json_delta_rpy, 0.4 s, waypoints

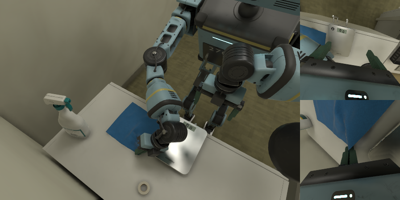R 705 -123 820, 38 -48 -79, -49 63 -61, 2. L 495 53 1022, 0 0 -100, 0 100 0, 110. Camera 879 51 1528, -48 -32 -82, -55 84 -1

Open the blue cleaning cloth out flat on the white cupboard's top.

{"right": {"position": {"x": -1.6, "y": -11.4, "z": 26.0}, "rotation": {"roll": 0.0, "pitch": 0.2, "yaw": 0.2}, "grip": 0.19}, "left": {"position": {"x": 0.0, "y": 0.4, "z": 0.0}}}
